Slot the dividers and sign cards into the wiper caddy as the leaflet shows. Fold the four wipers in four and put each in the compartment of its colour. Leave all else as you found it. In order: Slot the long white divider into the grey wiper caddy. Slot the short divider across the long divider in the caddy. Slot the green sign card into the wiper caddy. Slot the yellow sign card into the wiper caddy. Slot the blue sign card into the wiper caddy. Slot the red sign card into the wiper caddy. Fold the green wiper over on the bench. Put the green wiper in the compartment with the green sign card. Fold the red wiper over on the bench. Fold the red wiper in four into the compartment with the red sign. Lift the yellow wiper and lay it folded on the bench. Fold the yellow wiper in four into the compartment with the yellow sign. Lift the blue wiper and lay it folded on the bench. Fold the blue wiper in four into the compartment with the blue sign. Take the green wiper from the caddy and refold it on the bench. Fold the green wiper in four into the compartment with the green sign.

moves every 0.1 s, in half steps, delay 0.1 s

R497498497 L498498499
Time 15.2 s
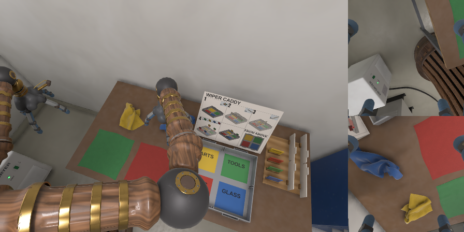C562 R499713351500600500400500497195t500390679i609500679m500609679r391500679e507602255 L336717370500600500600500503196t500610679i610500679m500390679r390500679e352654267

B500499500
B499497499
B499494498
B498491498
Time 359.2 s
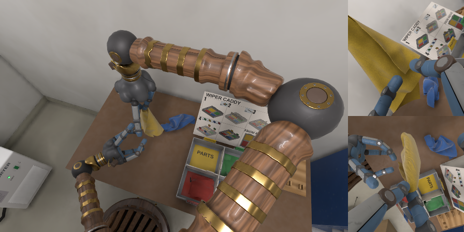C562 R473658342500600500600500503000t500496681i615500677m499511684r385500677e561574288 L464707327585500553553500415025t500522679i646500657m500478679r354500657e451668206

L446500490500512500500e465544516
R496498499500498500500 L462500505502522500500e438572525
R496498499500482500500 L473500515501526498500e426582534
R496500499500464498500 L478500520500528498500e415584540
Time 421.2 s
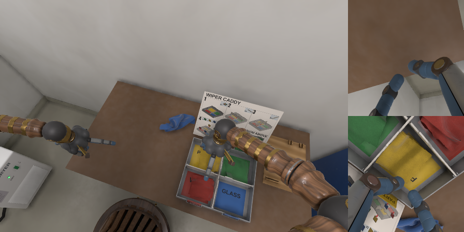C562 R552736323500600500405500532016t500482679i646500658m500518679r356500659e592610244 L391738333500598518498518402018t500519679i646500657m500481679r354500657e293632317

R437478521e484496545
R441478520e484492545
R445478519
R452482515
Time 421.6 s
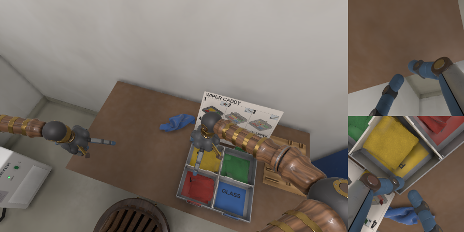C562 R539732328500600500405500532016t500482679i646500658m500518679r356500659e589609252 L391738333500598518498518402018t500519679i646500657m500481679r354500657e293632317

R462484513
R475490508
R486494503
R494496499
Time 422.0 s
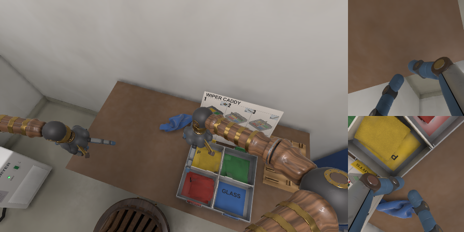C562 R533730330500600500405500532016t500482679i646500658m500518679r356500659e587609256 L391738333500598518498518402018t500519679i646500657m500481679r354500657e293632317

R498498499
hold
hold
R496500501500504500500t500494500m500506500
R493502504500508500500t500488500m500511500
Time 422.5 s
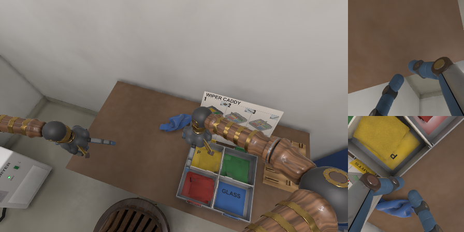C562 R532730330500600500406500533018t500481679i646500658m500519679r356500659e587609257 L391737333500598518498518402018t500519679i646500657m500481679r354500657e293632317

R486504509500514500500t500486500m500514500
R479506517500522500500
R472510521500528500500t500496500e481520531
R469512524500530500500e479518534
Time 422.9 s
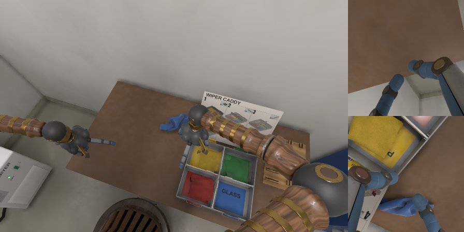C562 R528731334500600500412500548045t500467679i646500658m500532679r356500659e584613261 L391737333500598518499518402018t500519679i646500657m500481679r354500657e293632317

R469512524502532500500
R467510524502532500500
R469510524500532500500
R469510524500532500500
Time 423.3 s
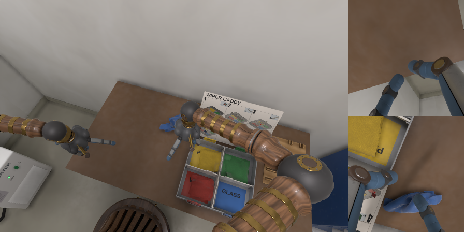C562 R521734340500600500427500568046t500467679i646500658m500533679r356500659e579618267 L391738333500598518498518402018t500519679i646500657m500481679r354500657e293632317

R469512524502532500500
R469510524502532500500e474524529
R469510524500532502500e474520529
R471510525502532500500
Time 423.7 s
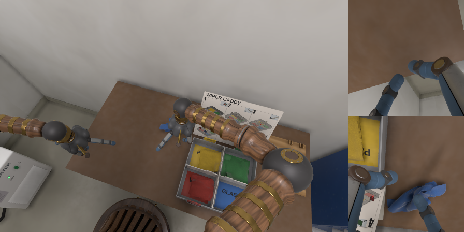C562 R513737346500600499447500585046t500467679i646500658m500533679r356500659e574623273 L391738333500598518499518402018t500519679i646500657m500481679r354500657e293632317

R471512523502532500500
R472514523500532500500
R473516527500530500500
R472520529502530500500
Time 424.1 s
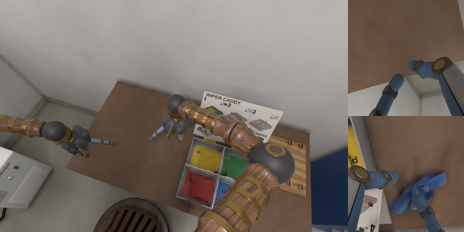C562 R507740352500600499470501595046t500467679i646500658m500533679r356500659e568629278 L391738333500598518498518402018t500519679i646500657m500481679r354500657e293632317

R471522534502532500500e464524529
R472526537502532501500e458526532
R474528539502532500500
R476530537502532500500
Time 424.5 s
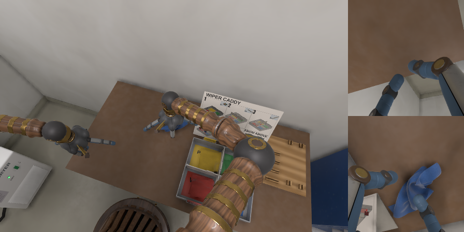C562 R500747361500600499495501600046t500467679i646500658m500533679r356500659e559635285 L391738333500598518499518402018t500519679i646500657m500481679r354500657e293632317

R478530536502532500500
R478528536502532500500
R477528534502532500500
R481530531502530501500e453522525
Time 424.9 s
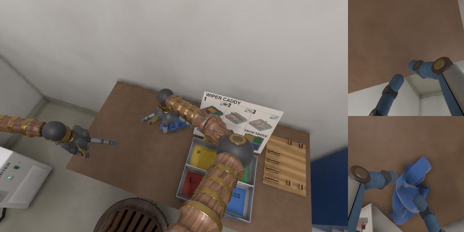C562 R495754369500600499520501598046t500467679i646500658m500533679r356500659e548642290 L391738333500598518499518402018t500519679i646500657m500481679r354500657e293632317

R486536526502522500500
R490544517502512500500
R493548506
R500544500504502499500
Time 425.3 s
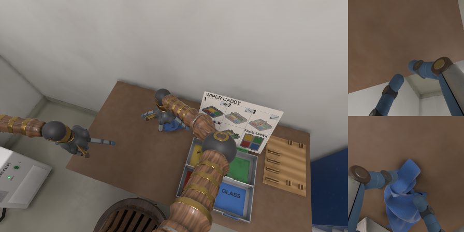C562 R492763374500600499531501595046t500467679i646500658m500533679r356500659e539647293 L391738333500598518498518402018t500519679i646500657m500481679r354500657e293632317

R503530497
R501518496
R500508498
hold
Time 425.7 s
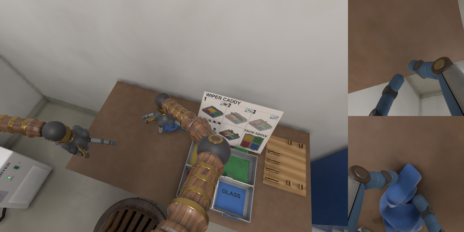C562 R492769374500600500532500595046t500467679i646500658m500533679r356500659e537650292 L391738333500598518498518402018t500519679i646500657m500481679r354500657e293632317

hold
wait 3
R503498495
hold
R503498497
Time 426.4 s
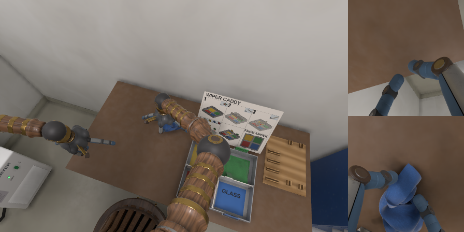C562 R492769374500600500532500595046t500467679i646500658m500533679r356500659e538650292 L391738333500598518499518402018t500519679i646500657m500481679r354500657e293632317

hold
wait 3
R501500496
R501504496
R501506498
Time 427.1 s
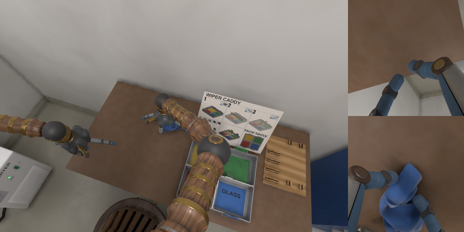C562 R493769374500600500532500595046t500467679i646500658m500533679r356500659e537650292 L391738333500598518499518402018t500519679i646500657m500481679r354500657e293632317

R500506498
R499508496
R501508496e489502507
R501506498
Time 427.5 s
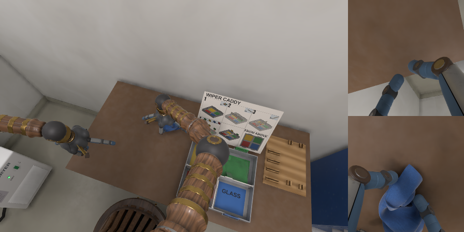C562 R492771374500600500532500595046t500467679i646500658m500533679r356500659e536651292 L391738333500598518499518402018t500519679i646500657m500481679r354500657e293632317

R502502500
hold
R501500496
hold
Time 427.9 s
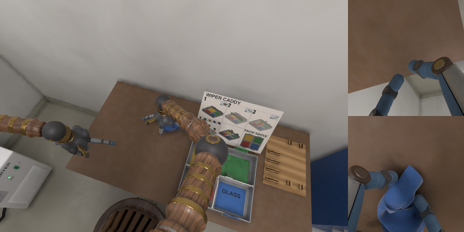C562 R493772374500600500532500595046t500467679i646500658m500533679r356500659e536651293 L391738333500598518498518402018t500519679i646500657m500481679r354500657e293632317

hold
hold
Rt500505500m500495500r498500498
hold
Rt500505500
